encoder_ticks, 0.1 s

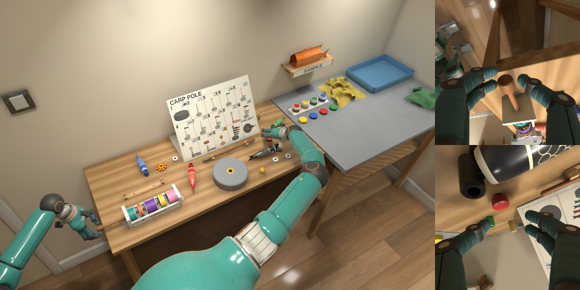R joints 50 94 -46 57 127 -28 -100, 592 -719 60, 71 -13 -69, 38 90 22, 50, tips 0 -34 145, 12 33 147, -12 33 147. L joints 78 60 -43 99 90 -85 -148, 524 154 44, -3 -35 -94, 95 -31 8, 29, tips 0 23 146, 12 -22 147, -12 -22 147. Torso joints 377. Base. Camera -224 57 1151, 59 -34 -73, -50 -87 0
2621,3122,1527,2698,3498,1732,914,50,0,-34,145,12,33,147,-12,33,147,2939,2734,1558,3171,3068,1082,364,29,0,23,146,12,-22,147,-12,-22,147,377,0,0,2048

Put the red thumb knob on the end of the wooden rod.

2621,3122,1527,2698,3498,1732,913,50,0,-34,145,12,33,147,-12,34,146,2939,2732,1558,3169,3069,1081,364,19,0,18,146,12,-16,147,-12,-17,147,377,0,0,2048
